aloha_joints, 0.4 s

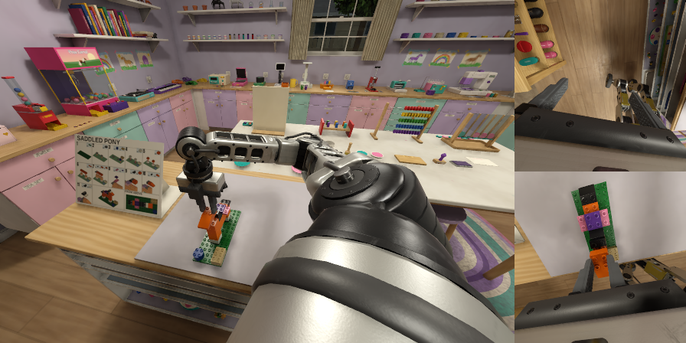R joints 49 61 -48 115 -105 102 115, 390 -290 179, 0 0 -100, -94 -35 0, 24. L joints -5 115 19 106 117 -95 23, 351 395 377, 0 0 -100, 0 -100 0, 110. Torso joints 431. Base. Head -58 36. Camera 86 -74 560, 43 -69 -59, -85 -53 0
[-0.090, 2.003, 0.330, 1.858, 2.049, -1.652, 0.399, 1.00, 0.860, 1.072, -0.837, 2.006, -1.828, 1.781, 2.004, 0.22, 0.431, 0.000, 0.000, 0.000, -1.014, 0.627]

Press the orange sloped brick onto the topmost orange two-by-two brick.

[-0.091, 2.003, 0.330, 1.858, 2.049, -1.652, 0.399, 1.00, 0.841, 1.072, -0.846, 2.005, -1.845, 1.760, 2.001, 0.00, 0.431, 0.000, 0.000, 0.000, -1.012, 0.627]
